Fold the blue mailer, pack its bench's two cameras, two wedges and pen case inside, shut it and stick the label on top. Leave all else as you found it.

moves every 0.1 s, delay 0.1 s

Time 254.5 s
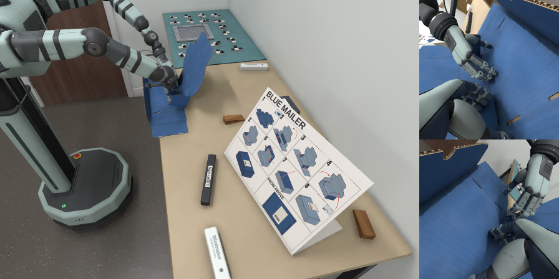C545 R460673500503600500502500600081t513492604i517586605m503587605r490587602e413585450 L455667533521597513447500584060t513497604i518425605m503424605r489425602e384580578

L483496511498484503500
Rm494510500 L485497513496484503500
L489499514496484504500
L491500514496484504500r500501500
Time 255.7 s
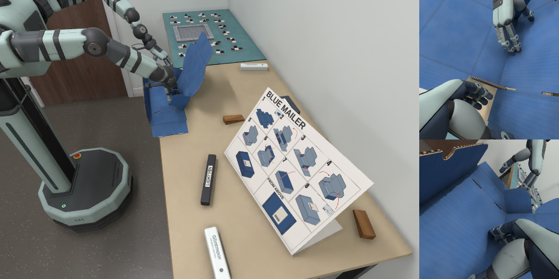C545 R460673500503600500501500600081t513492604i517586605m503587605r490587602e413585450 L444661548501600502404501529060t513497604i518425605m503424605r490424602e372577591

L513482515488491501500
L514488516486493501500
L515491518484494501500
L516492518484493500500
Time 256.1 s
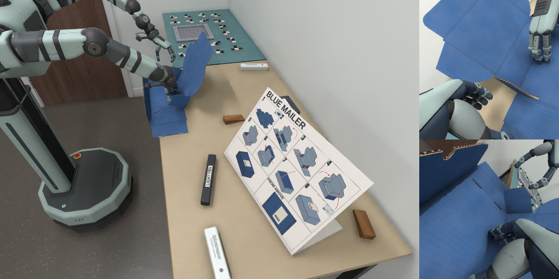C545 R460673500503600500501500600081t513492604i517586605m503587605r490587602e413585450 L449652553501599485401503515060t513497604i518425605m503424605r490424602e368576594

L516492518484493500500
L515492517484494500500
L511494514488495500500
hold
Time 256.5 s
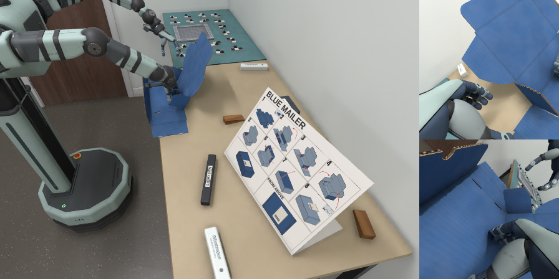C545 R460673500503600500501500600081t513492604i517586605m503587605r490587602e413585450 L456648560503592462400505505060t513497604i518425605m503424605r490424602e367579595

Rm495511499
hold
hold
L508501502496498500500
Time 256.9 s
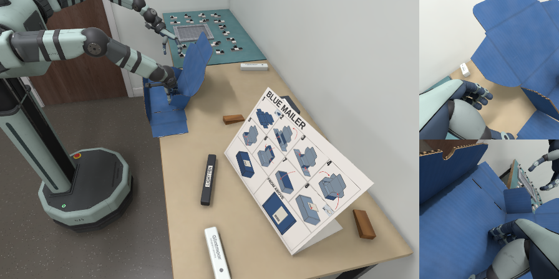C545 R460673500503600500502500600081t513492604i517586605m503587605r490587602e413585450 L457647561504591458400505502060t513497604i518425605m503424605r490424602e366580596

Rm495511500 L519500505491494499500
L527500506487492498500
L529499505486491498500
L526499503487491498500
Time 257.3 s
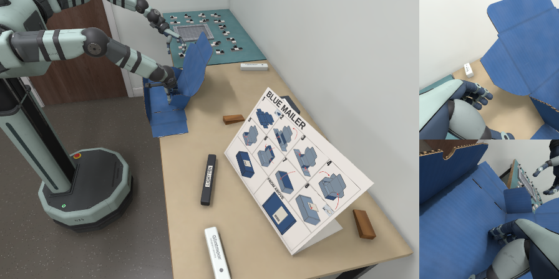C545 R460673500503600500502500600081t513492604i517586605m503587605r490587602e413585450 L464647562508585448400506494060t513497604i518425605m503424605r490424602e369583594

L524500499488492498500
L520500488492494499500
L515500473
L503497467
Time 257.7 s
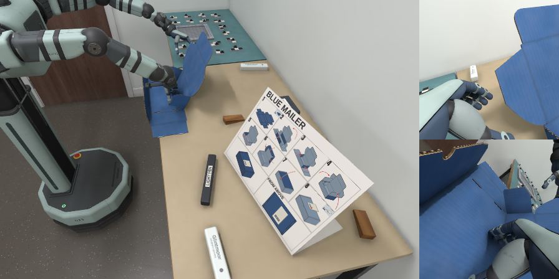C545 R460673500503600500502500600081t513492604i517586605m503587605r490587602e413585450 L474646560517574435402506482060t513497604i518425605m503424605r490424602e375589589

L490492470e493495507
L478488481e484493516
L470486488499500500500i499499500e477491520
L465487492e473493522
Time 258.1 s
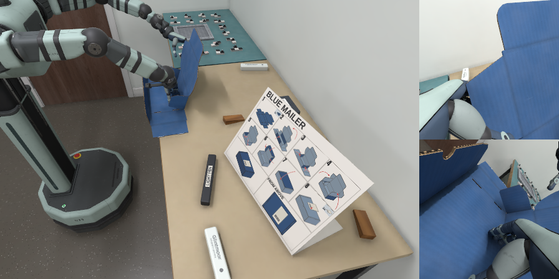C545 R460673500503600500501500600081t513492604i517586605m504587605r490587602e413584450 L470642548517574436402507481060t513497604i518425605m503424605r490424602e372587591

L463491492
L476496496
L497499501
L509503504
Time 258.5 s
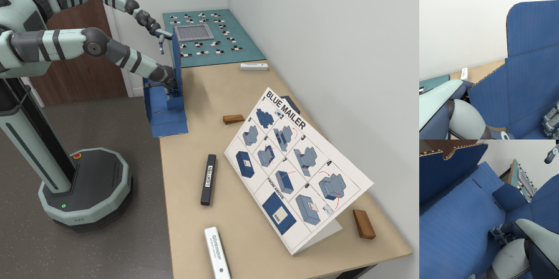C545 R460673500503600500502500600081t513492604i517586605m503587605r490587602e413585450 L456637545518574435402507481060t513497604i517424605m503424605r490424602e362584599

L512504506
L512504506
L512503506
L509503512
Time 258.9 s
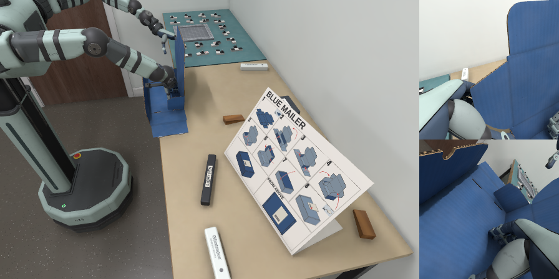C545 R460673500503600500502500600081t513492604i517586605m503587605r490587602e413585450 L460638546517574435402507481060t513497604i517424605m503424605r490424602e364585597

L503503522
L499502529
Rm495510499 L499502529
L486503520501502500500
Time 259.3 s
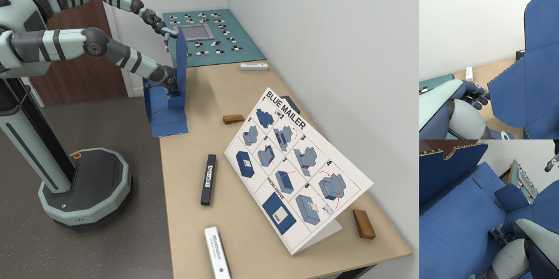C545 R460673500503600500502500600081t513492604i517586605m503587605r490587602e413585450 L462639555517574435402507481060t513497604i517424605m503424605r490424602e363585598

L466505507504505500500
L455506498505506501500
Ri501501500 L454506493506506501500
L462506490509508501500e476500510
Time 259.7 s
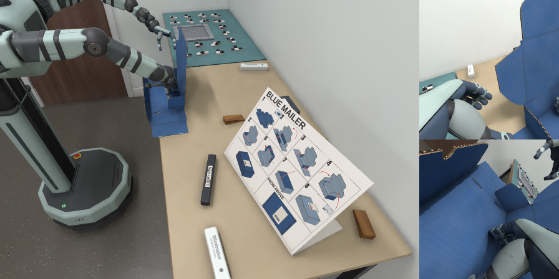C545 R460673500503600500502500600081t513492604i517586605m503587604r490587602e413585450 L449641559514577438401507487060t513497604i517424605m503424605r490424602e353583603

L473506487512510501500
Rm495510500 L481506484514511501500
L482506483516511501500
L482506483516511502500
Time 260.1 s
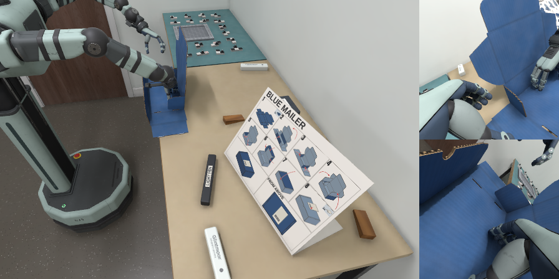C545 R460673500503600500502500600081t513492604i518587605m503587604r490587602e413585450 L434643553505588453400507504060t513497604i517424605m503424605r490424602e347581605

Rm495511501 L482506483516511502500
L481506482515511501500
L481506482515511501500
L487505488512508501500
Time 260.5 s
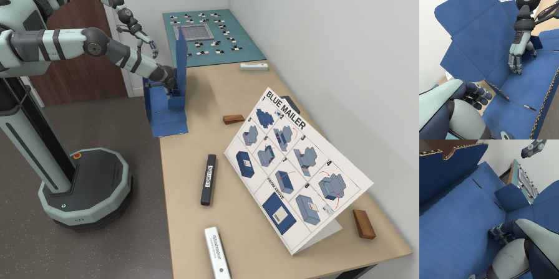C545 R460673500503600500502500600081t513493604i518587605m503587605r490587602e413585450 L426646547498596473402504520060t513497604i517424605m503424605r490424602e349579604

L496503495
hold
hold
L500503501
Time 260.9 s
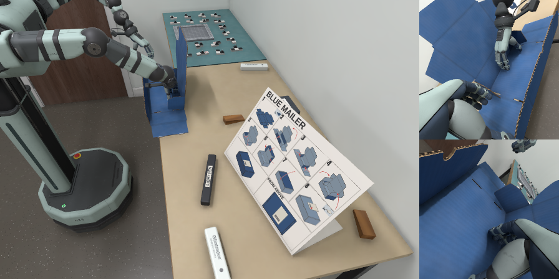C545 R460673500503600500502500600081t513493604i518587605m503587606r490587602e413585450 L422647544496599484404500527060t513497604i517424605m503424605r490424602e352577603

Rm496511499 L496515495
L493528491
L496535492
L502537496
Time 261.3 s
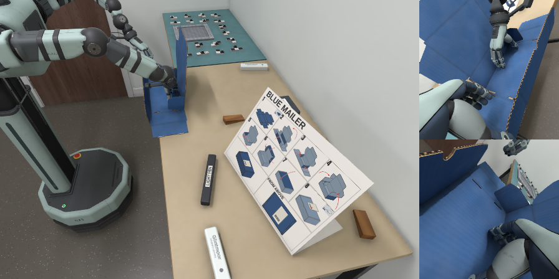C545 R460673500503600500502500600081t513493604i518587605m503587606r490587602e413585450 L420653542496599483404500527060t513497604i517424605m503424605r490424602e353579603

L511535496500502500500
L519529496500505500500
Rm496510499 L519516497500510500500
L515503500500514500500e509504494
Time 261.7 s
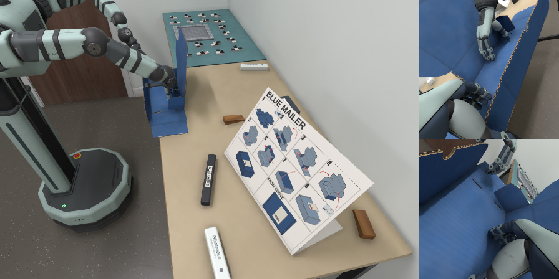C545 R460673500503600500502500600081t513493604i518587605m504587606r490587602e413585450 L424667539495599484405500530060t513497604i517424605m503424605r490424602e360585599

Rm495510499 L513497500500517500500e508500495
L513497499499517500500
L515497497499517500500
L515498496500517500500
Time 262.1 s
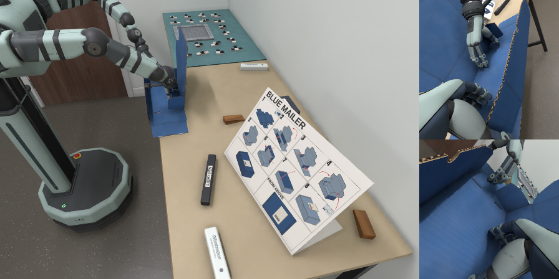C545 R460673500503600500502500600081t513493604i518587605m504587605r490587602e413585450 L430667539491598485416500555061t513497604i517424605m503424605r490424602e367585595

L517500493500517500500
L519500490500516500500t499499500
L520499484500509500500
L519497480
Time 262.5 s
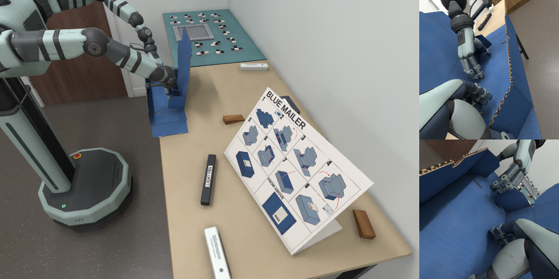C545 R460673500503600500502500600081t513493604i518587605m504587605r490587602e413585450 L437667535488599488432501573061t513498604i517424605m503424605r490424602e376585587

Rm495509500 L513497476
L507497473
L499498472
L493499473t501498500e505502494
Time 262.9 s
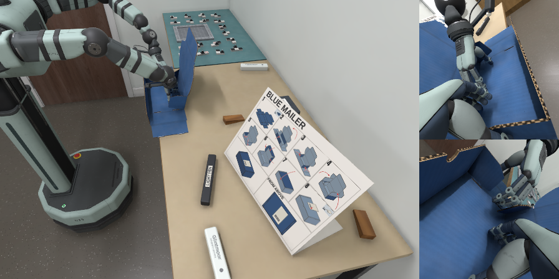C545 R460673500503600500502500600081t513493604i518587605m503587604r490587602e413585450 L442665524488599488432501573061t512498604i517424605m503424605r490424602e381584582

L487502476e503504498
Rm495509501 L484504479t502498501e501503499
L489503488e502502500
L497502497e502501500
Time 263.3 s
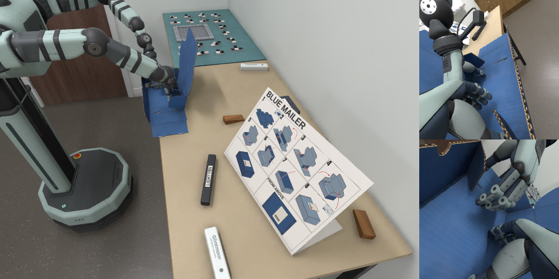C545 R460673500503600500502500600081t513493604i518587605m503587604r490587602e413585450 L437666514488599488432501573060t511497604i517424605m503424605r490424602e382585581

L500502501500500501500e500500499
Lt502499500e500500499
L501501501
Rm495509500 L503501503t502503500i500497500m500497500r500497500
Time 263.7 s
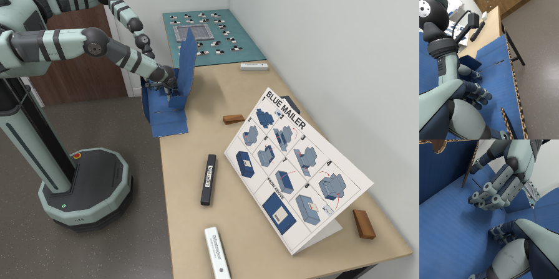C545 R460673500503600500502500600081t513493604i518587605m503587605r490587602e413585450 L436666513487598488432500574059t512496605i517424605m503424605r490424602e382585581

L511499515t502508500i500494500m500494500r500493500
L518498528t502513499i500491500m500491500r500491500
L515501537t501516497i500492500m500489500r500490500
L507501539t500509498i500493499
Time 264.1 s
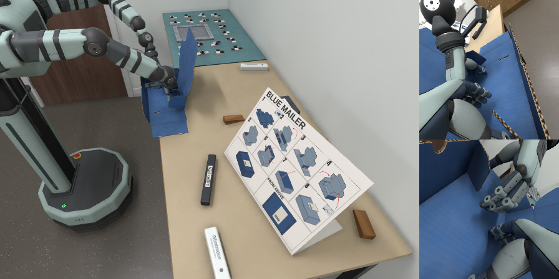C545 R460673500503600500502500600081t513493604i518587605m503587605r490587602e413585450 L440665519487598488432500574072t514503605i517418605m503419605r489418602e382584581

L499490531t499503499m500495500r500495500
L494476521e485487516
L494467513e486484513
L496465507t499499500
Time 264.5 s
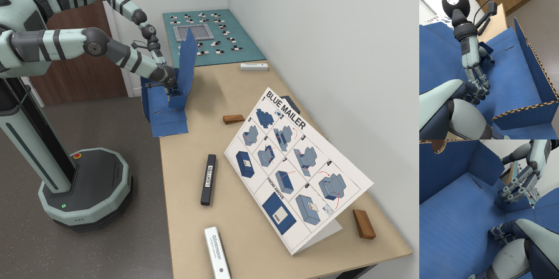C545 R460673500503600500502500600081t513493604i518587605m503587605r490587602e413585450 L440660532487598488432500574081t513511603i517411604m503411605r489410602e376581587

L498478503
L500493501
hold
hold
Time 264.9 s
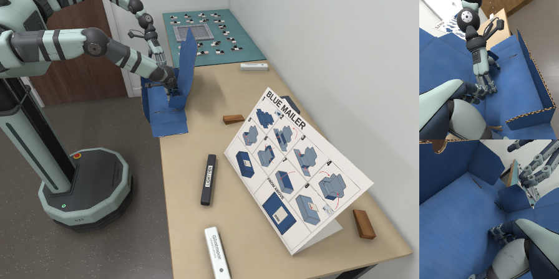C545 R460673500503600500502500600081t513493604i518587605m503587605r490587602e413585450 L438650534487599488432500574081t513510603i517411604m503410605r489410602e373576590

R498513499 L486504518498498494500
R498512499 L470507535496496488500
L462507541495494486500
Rm494507501 L463507540494494487500
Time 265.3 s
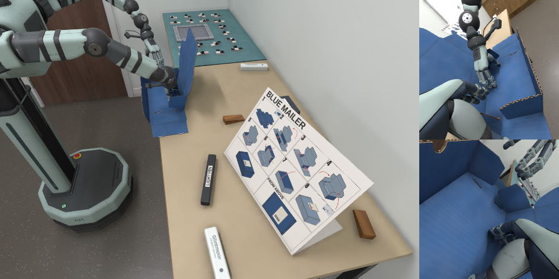C545 R460673500503600500501500600081t513493604i518587605m504588605r490587602e413584450 L433652541497599486430508571081t513510603i517411604m503410605r489410602e362578598

L464507539495494487500
L465508538495495487500
Rm496510500 L468512538494496486500
L473517537493496486500
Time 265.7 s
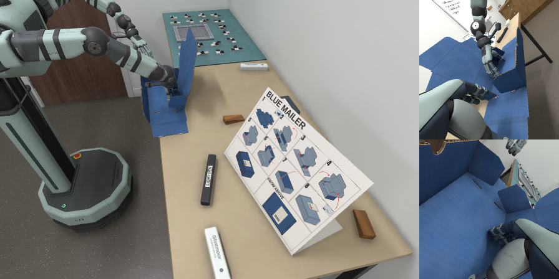C545 R460673500503600499501501600081t513493604i518587605m503586606r490587602e413584450 L417654559519596478428528563081t513510603i517411604m503410605r489410602e333585609

L483528536490499487500
L492536534489502487500
L496536528490503488500
Rm497509499 L498531522491503490500
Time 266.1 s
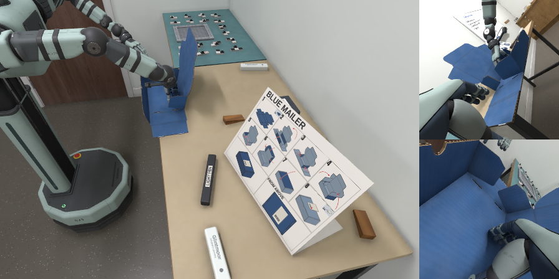C545 R460673500503600499502501600081t513493604i518587605m503587606r490587602e413585450 L409665574538586466435551556081t513510603i517411604m503410605r489410602e325590609

L499529517492504491500
L501529508494504493500
L503530501496504495500
L505529499497504496500
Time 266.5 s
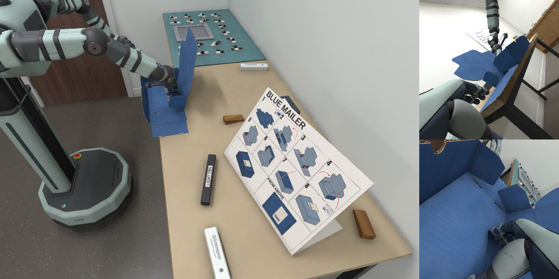C545 R460673500503600499502501600081t513493604i518587605m503586605r490587602e413584450 L408678581546576454446565553081t513510603i517411604m503410605r489410602e338607604

Rm496510500 L505528487497503497500
L508523473498501498500
L510501476499502499500
L509478489500503500500
